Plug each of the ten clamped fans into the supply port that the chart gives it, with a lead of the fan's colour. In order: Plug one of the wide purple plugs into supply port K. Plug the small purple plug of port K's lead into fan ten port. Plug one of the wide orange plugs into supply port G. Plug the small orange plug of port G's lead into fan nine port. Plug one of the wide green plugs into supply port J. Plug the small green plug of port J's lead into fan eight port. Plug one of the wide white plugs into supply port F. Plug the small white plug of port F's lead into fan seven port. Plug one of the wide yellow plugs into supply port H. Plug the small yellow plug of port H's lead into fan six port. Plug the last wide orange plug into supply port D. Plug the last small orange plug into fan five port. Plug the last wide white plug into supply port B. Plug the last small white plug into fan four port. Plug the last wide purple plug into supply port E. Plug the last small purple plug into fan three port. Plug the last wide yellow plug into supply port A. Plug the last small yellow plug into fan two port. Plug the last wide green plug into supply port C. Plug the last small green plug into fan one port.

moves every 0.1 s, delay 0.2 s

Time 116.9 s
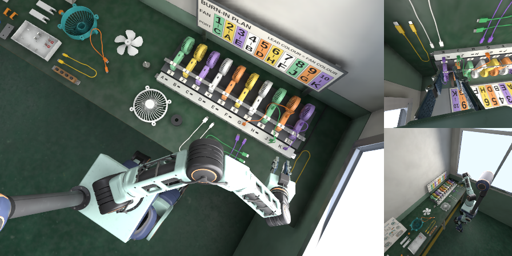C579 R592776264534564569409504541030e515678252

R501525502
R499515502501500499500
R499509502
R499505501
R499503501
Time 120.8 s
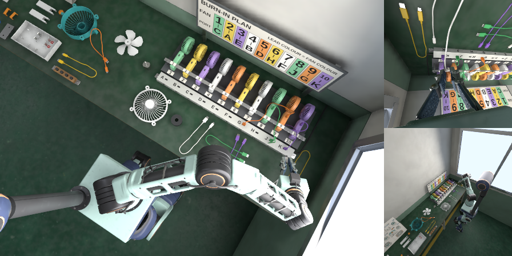C579 R594764267513580559401511508014e510672262

R506440503474480489500e479482522
R507440501476480487500e477482519
R507440498477481486500e478483517
R508444493478481486500
R509447487478481487500
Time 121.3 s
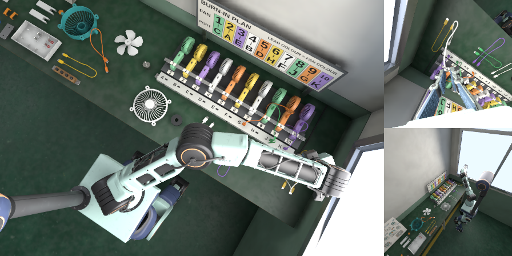C579 R597731268516596521410523463014e499662273

R509455482477481488500
R509463479476480491500
R509474478477482494500
R509485476479485496500
R508494476484489498500
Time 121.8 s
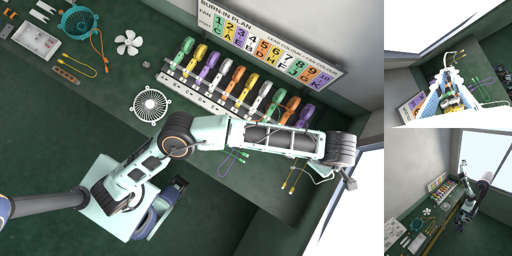C579 R601706259534593489435515426014e491657277

R507497475489493499500
R507499475495497499500
R506500478498499499500
R504500483
R502500489
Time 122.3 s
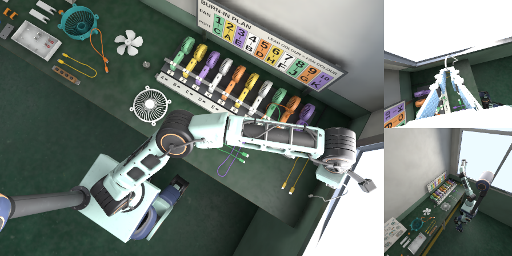C579 R605703246540588475447500415014e492657276

R501500493
hold
hold
hold
hold
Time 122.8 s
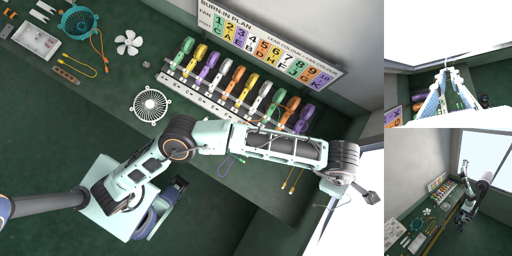C579 R606703241540588475448500415014e493657274

hold
hold
hold
B500503500
B500509500
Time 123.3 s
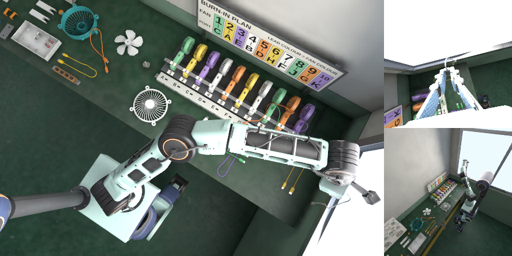C579 R606703241540588475447500415014e493657274

B500516500
B500523500
B499528500
B499531500
B500533500
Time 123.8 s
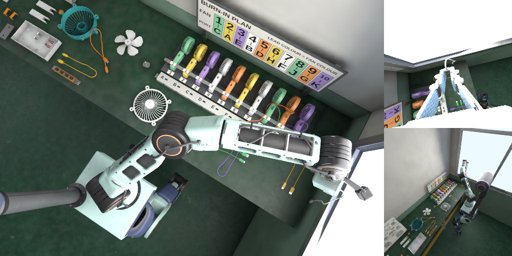C579 R600704245540588475447500415014e485657279

B500534500
B500533500
B499529500
B499525500
B500520500
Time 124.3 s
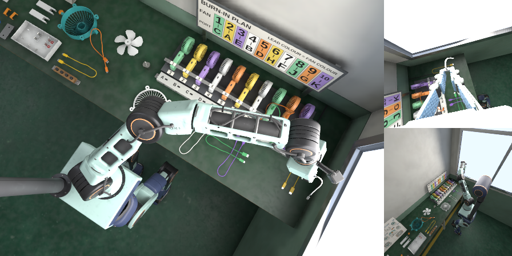C579 R585703255540588475447500415014e470657288

B500513500
B500506500
hold
hold
hold
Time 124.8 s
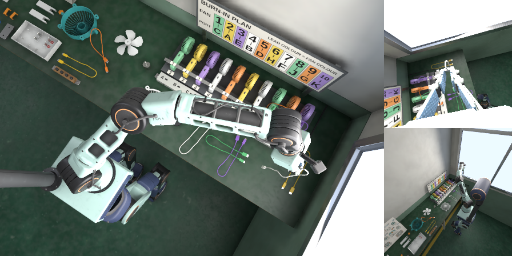C579 R578703259540588475447500415014e465657291

hold
hold
hold
hold
hold
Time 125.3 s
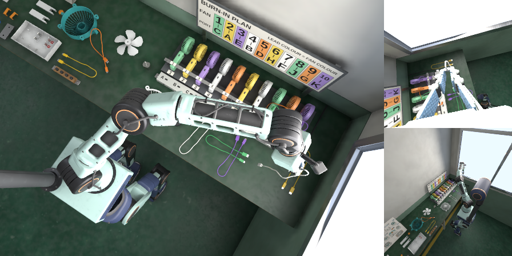C579 R578703258540588475447500415014e465657291

hold
hold
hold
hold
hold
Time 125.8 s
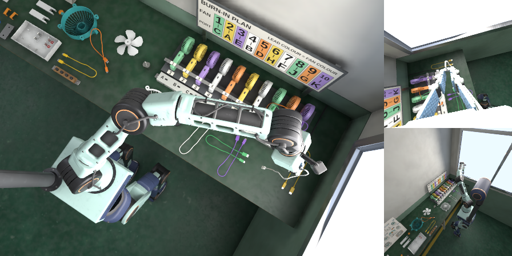C579 R578703258540588475447500415014e465657291

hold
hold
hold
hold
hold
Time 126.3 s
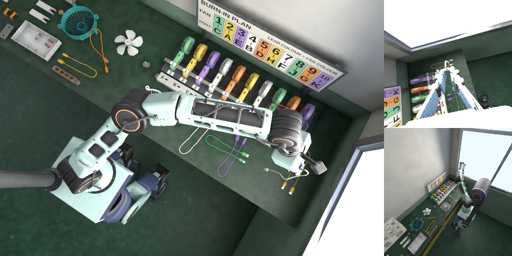C579 R578703258540588475447500415014e465657291

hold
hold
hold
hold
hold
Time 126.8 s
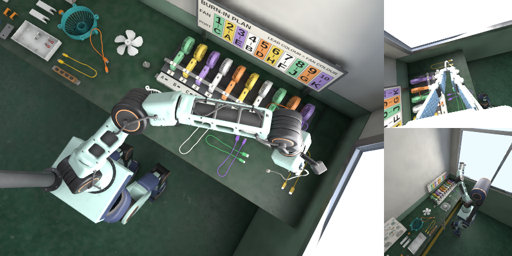C579 R578703258540588475447500415014e465657291

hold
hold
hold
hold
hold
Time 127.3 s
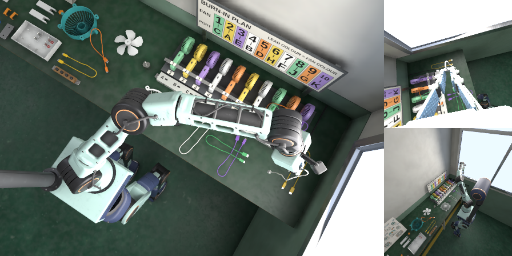C579 R578703258540588475447500415014e465657291

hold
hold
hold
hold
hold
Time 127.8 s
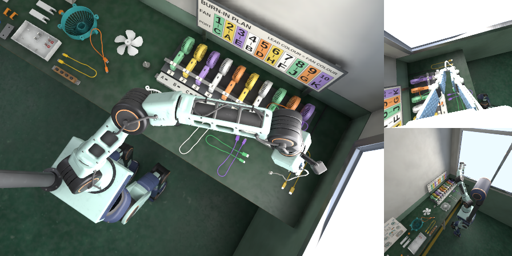C579 R578703258540588475447500415014e465657291

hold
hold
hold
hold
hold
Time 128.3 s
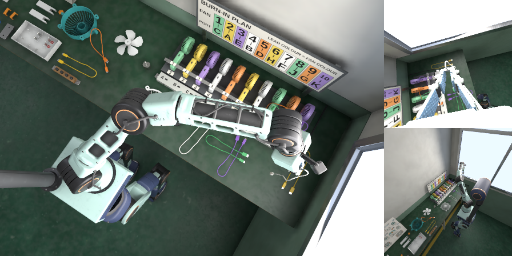C579 R578703258540588475447500415014e465657291

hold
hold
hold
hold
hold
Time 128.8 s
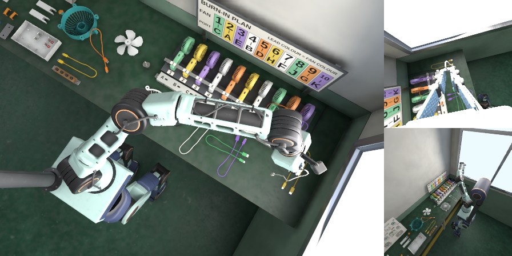C579 R578703258540588475447500415014e465657291

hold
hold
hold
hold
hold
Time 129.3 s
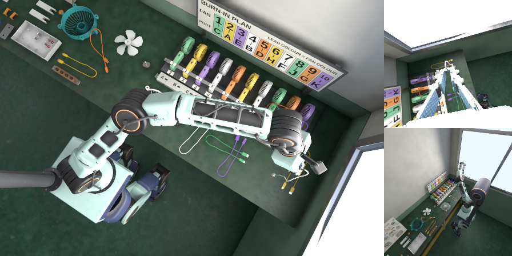C579 R578703258540588475447500415014e465657291

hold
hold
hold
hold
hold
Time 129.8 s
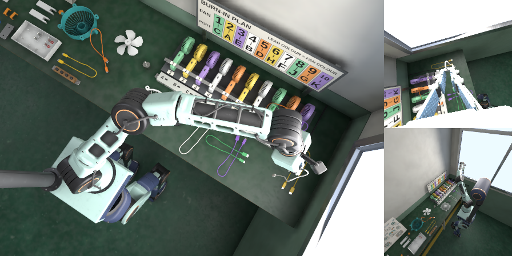C579 R578703258540588475447500415014e465657291

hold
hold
R500502500
R500515499501499502500
R500531499502498504500
